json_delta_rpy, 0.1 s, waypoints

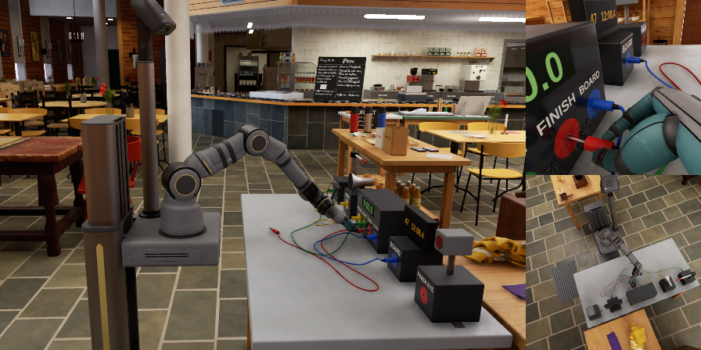R 641 97 49, 77 0 -64, -1 -100 0, 3, tips 13 28 104, 13 50 105, 6 38 53. Base. Camera 208 -1354 588, 7 97 -23, 100 -7 2

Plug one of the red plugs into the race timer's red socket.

{"arm": {"position": {"x": 7.1, "y": 0.5, "z": -0.4}, "rotation": {"roll": -0.1, "pitch": -0.4, "yaw": 0.0}, "grip": 0.00, "thumb": {"thumb_x": 1.0, "thumb_y": 10.0, "thumb_z": -3.0}, "index": {"index_x": 1.7, "index_y": -8.5, "index_z": -3.0}, "middle": {"middle_x": -0.1, "middle_y": -1.1, "middle_z": 1.4}}, "base": {"forward": 0.1, "left": 0.7, "turn_left": 0.0}}
